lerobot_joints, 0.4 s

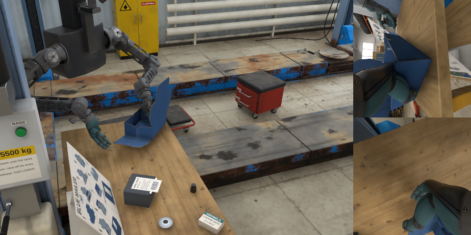R joints 24 74 -38 119 63 -57 -132, 527 -342 905, 90 5 -44, -44 27 -86, 62, tips 15 10 125, 21 86 125, 4 88 125, -13 87 122. L joints 34 39 -64 116 9 -55 -12, 521 75 844, 65 27 -71, -33 94 6, 4, tips 17 -40 123, 21 -60 125, 5 -59 123, -12 -56 120. Torso joints 336. Base. Camera 1614 -1296 1879, -49 71 -51, 82 57 1
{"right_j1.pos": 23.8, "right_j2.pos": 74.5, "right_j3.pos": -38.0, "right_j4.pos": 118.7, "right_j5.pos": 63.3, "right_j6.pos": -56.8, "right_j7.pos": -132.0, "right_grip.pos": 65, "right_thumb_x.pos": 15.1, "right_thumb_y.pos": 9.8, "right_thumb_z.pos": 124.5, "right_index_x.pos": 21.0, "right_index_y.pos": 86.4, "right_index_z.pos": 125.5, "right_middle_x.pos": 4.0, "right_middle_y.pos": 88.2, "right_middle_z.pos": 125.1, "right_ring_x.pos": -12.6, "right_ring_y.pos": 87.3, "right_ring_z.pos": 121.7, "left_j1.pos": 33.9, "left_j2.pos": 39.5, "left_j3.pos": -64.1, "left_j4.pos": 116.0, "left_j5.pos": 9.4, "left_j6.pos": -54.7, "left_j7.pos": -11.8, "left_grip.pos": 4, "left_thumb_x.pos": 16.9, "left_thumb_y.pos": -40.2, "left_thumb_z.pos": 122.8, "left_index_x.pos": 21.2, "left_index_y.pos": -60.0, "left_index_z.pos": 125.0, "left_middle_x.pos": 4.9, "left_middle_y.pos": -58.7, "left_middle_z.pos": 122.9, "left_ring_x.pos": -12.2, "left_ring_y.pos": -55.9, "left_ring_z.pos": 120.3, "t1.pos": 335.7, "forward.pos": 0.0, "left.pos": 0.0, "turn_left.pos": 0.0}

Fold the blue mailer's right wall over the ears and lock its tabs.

{"right_j1.pos": 22.6, "right_j2.pos": 70.9, "right_j3.pos": -39.4, "right_j4.pos": 115.5, "right_j5.pos": 53.1, "right_j6.pos": -42.5, "right_j7.pos": -142.3, "right_grip.pos": 68, "right_thumb_x.pos": 15.2, "right_thumb_y.pos": 5.7, "right_thumb_z.pos": 124.6, "right_index_x.pos": 21.0, "right_index_y.pos": 87.1, "right_index_z.pos": 125.5, "right_middle_x.pos": 4.0, "right_middle_y.pos": 87.6, "right_middle_z.pos": 125.3, "right_ring_x.pos": -12.6, "right_ring_y.pos": 88.1, "right_ring_z.pos": 121.7, "left_j1.pos": 33.3, "left_j2.pos": 39.6, "left_j3.pos": -64.4, "left_j4.pos": 116.0, "left_j5.pos": 8.1, "left_j6.pos": -54.3, "left_j7.pos": -11.6, "left_grip.pos": 0, "left_thumb_x.pos": 16.1, "left_thumb_y.pos": -62.7, "left_thumb_z.pos": 112.5, "left_index_x.pos": 19.7, "left_index_y.pos": -44.1, "left_index_z.pos": 118.6, "left_middle_x.pos": 4.2, "left_middle_y.pos": -54.8, "left_middle_z.pos": 121.3, "left_ring_x.pos": -11.5, "left_ring_y.pos": -52.0, "left_ring_z.pos": 118.4, "t1.pos": 335.4, "forward.pos": 0.0, "left.pos": -0.1, "turn_left.pos": 0.0}
